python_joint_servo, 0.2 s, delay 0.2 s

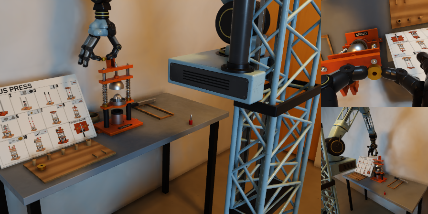R joints 0 31 17 111 -13 39 -54, 656 138 340, 1 1 -100, 21 98 1, 23, tips 0 -24 157, 30 94 176, 0 22 160, -30 94 177. Torso joints 616. Base. Camera -519 963 629, 66 -67 -34, -71 -71 1
arm.servo_j([0.007, 0.536, 0.289, 1.943, -0.222, 0.683, -0.941])
arm.gripper.move(0.023)
arm.move_thumb(0.000, -0.024, 0.157)
arm.move_index(0.030, 0.094, 0.176)
arm.move_middle(0.000, 0.022, 0.160)
arm.move_ring(-0.030, 0.094, 0.177)
torso.move(0.616)
base.move(0.000, 0.000, 0.000)

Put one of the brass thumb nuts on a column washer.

arm.servo_j([-0.010, 0.556, 0.272, 1.944, -0.230, 0.664, -0.933])
arm.gripper.move(0.009)
arm.move_thumb(0.000, -0.022, 0.157)
arm.move_index(0.030, 0.095, 0.176)
arm.move_middle(0.000, 0.017, 0.158)
